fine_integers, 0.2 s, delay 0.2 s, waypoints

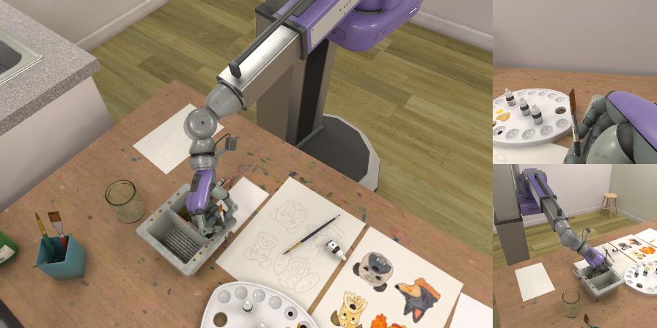R 236 -726 93, 67 11 -73, 17 -98 1, 7, tips 17 29 104, 18 66 105, 6 36 87, -9 32 78, -18 32 70. Camera 537 -928 828, -43 39 -81, 69 72 -3
23646,-72636,9283,-28644,-2605,-11296,745,1740,2882,10396,1815,6619,10494,603,3635,8672,-878,3177,7843,-1821,3239,7048

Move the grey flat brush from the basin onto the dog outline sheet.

23631,-72632,9286,-28642,-2601,-11298,149,1740,3382,10396,1815,6119,10394,647,3675,8675,-887,3156,7761,-1823,3236,7101
